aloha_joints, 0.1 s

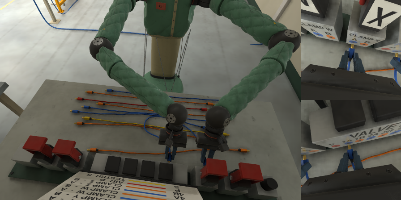R joints 80 9 -86 65 -126 71 -120, 1027 111 55, 50 1 -87, 2 -100 0, 17. L joints 88 40 -99 82 -115 57 -128, 1018 265 55, 52 0 -85, 1 -100 1, 17. Torso joints 624. Base. Camera 1254 54 764, -59 -8 -81, -15 99 1
[1.544, 0.699, -1.736, 1.431, -2.008, 0.999, -2.228, 0.15, 1.402, 0.156, -1.497, 1.143, -2.197, 1.247, -2.098, 0.15, 0.624, 0.000, 0.000, 0.000]

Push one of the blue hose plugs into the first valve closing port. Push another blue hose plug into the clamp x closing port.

[1.543, 0.690, -1.736, 1.416, -2.006, 0.999, -2.235, 0.01, 1.403, 0.152, -1.497, 1.130, -2.195, 1.242, -2.105, 0.00, 0.624, 0.000, 0.000, 0.000]
